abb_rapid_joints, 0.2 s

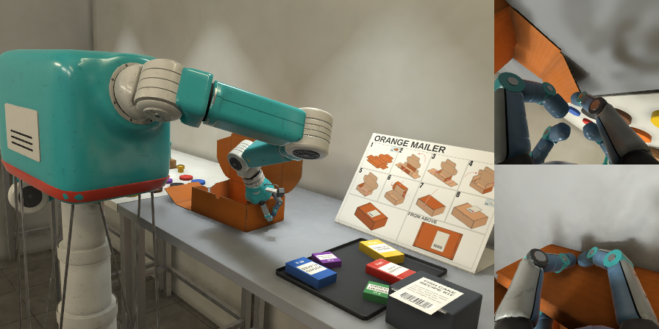R joints 64 45 -87 110 -143 73 135, 475 -182 30, 49 -5 -87, -61 70 -38, 12, tips 0 -10 119, 11 0 119, 0 15 118, -14 0 121. L joints -18 -8 -21 138 -14 -82 0, 348 190 59, 65 -5 -75, -75 5 -66, 6, tips 0 0 123, 20 0 91, 0 -19 91, -19 0 91. Torso joints 521. Base. Camera -454 -991 448, 70 68 -21, 71 -71 4
T_ROB_R: MoveAbsJ [64.4,45.5,-86.9,109.6,-142.9,72.5,135.2], vmax, fine, tool0;
T_ROB_R: g_MoveTo 11.7;
T_ROB_R: Set_thumb [0.0,-10.3,119.3];
T_ROB_R: Set_index [10.9,0.0,119.2];
T_ROB_R: Set_middle [0.0,14.8,118.2];
T_ROB_R: Set_ring [-14.0,0.0,121.1];
T_ROB_L: MoveAbsJ [-17.8,-7.6,-20.6,138.2,-14.4,-82.1,0.5], vmax, fine, tool0;
T_ROB_L: g_MoveTo 5.8;
T_ROB_L: Set_thumb [0.0,0.1,123.0];
T_ROB_L: Set_index [19.6,0.0,91.1];
T_ROB_L: Set_middle [0.0,-19.1,90.8];
T_ROB_L: Set_ring [-19.4,0.0,91.4];
Set_torso [520.8];
Set_base [0.0,0.0,0.0];

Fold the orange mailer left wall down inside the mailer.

T_ROB_R: MoveAbsJ [63.6,44.0,-87.9,108.2,-144.8,73.7,136.6], vmax, fine, tool0;
T_ROB_R: g_MoveTo 0.0;
T_ROB_R: Set_thumb [0.0,5.0,108.2];
T_ROB_R: Set_index [-13.1,0.0,101.1];
T_ROB_R: Set_middle [0.0,-6.1,104.3];
T_ROB_R: Set_ring [15.6,0.0,99.1];
T_ROB_L: MoveAbsJ [-16.9,-6.8,-21.0,133.2,-16.5,-80.8,5.5], vmax, fine, tool0;
T_ROB_L: g_MoveTo 5.9;
T_ROB_L: Set_thumb [0.0,0.2,123.1];
T_ROB_L: Set_index [19.0,0.0,91.4];
T_ROB_L: Set_middle [0.0,-18.8,91.2];
T_ROB_L: Set_ring [-19.2,0.0,91.5];
